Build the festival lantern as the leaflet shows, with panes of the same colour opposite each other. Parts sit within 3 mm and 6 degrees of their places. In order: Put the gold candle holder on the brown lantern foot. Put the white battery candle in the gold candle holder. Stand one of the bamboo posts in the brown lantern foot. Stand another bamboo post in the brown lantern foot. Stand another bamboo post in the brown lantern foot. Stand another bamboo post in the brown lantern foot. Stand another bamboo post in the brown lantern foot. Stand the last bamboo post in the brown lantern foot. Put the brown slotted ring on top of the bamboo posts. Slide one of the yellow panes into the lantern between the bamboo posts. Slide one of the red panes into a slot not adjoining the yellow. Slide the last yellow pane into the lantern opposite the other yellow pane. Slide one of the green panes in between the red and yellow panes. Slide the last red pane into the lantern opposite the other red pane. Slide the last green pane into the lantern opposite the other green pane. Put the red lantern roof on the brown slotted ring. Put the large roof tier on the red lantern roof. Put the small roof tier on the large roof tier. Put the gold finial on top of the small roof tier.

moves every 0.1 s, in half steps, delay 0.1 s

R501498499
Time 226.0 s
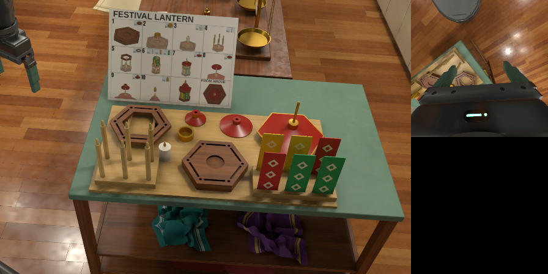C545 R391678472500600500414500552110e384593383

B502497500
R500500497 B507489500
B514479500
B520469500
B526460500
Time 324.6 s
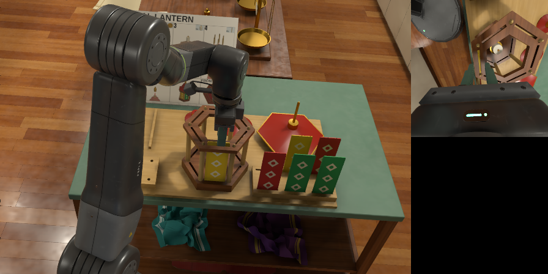C545 R517707458500600500504500600034e471598396

R579480489
R590490487
R593502487
R589510488501502499500
R576520489
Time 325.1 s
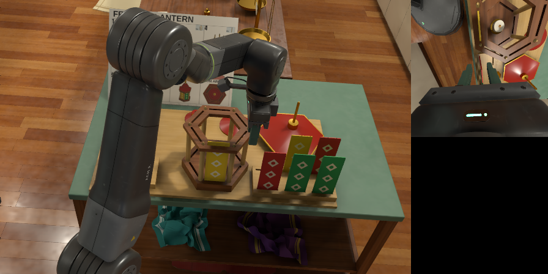C545 R538703455499600500504500600034e480600398

R560528489
R537532494
R519530497
R506520498
R500512497
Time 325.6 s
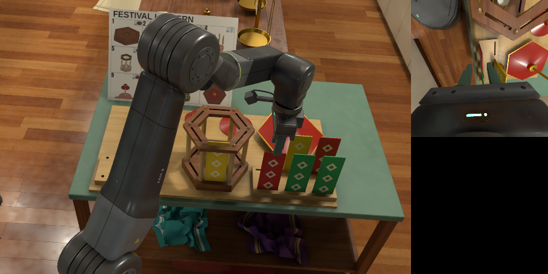C545 R552710453500600500505500600034e489605403

hold
hold
R497500500
hold
hold
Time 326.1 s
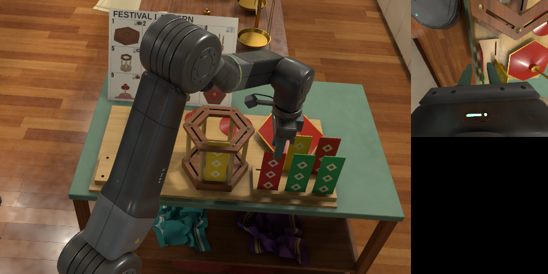C545 R552712453500600500505500600034e490606404

R499498499
R499500499
R499508499
R499520499
R499526499
R497524500500500500466
R497516500
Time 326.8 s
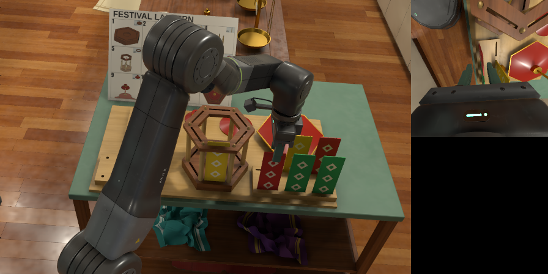C545 R552716453500600500505500600034e491607405

R499508499
R499502499
hold
hold
hold
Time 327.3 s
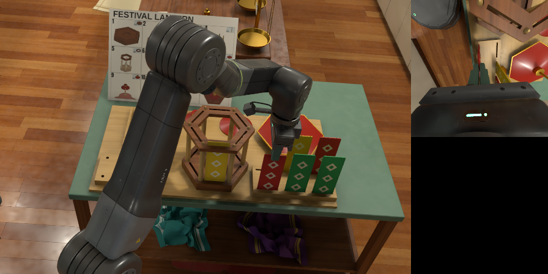C545 R552719453500600500505500600003e492608406

hold
R499490499
R499476499
R499458499500504500500
R499444499500510500500
R499430499500518500500
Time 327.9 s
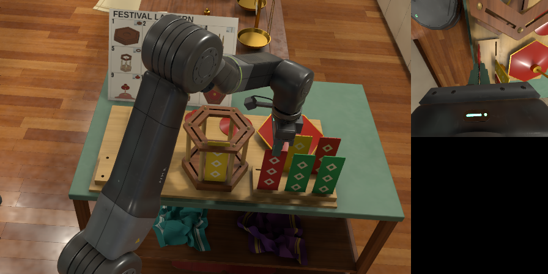C545 R552711453500600500509500600003e489605403

R499420499500526500500
R499412499500532500500
R497408500500534500500
R496408504500536500500
R494414508500536500500
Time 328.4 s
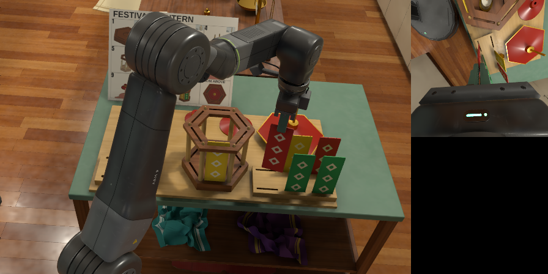C545 R552690453500600500533500594003e485602398

R486422515500536500500
R480432523500538500500
R471444537500538500500
R465456548500536500500
R458470556500536500500
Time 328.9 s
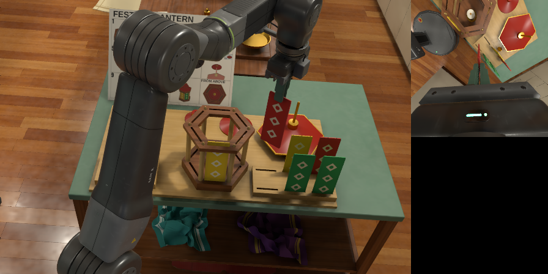C545 R547672460500600500564500577003e481600397

R455478561500536500500
R454486562500536500500
R454494560500534500500
R460502551501528501500
R466508543501522501500
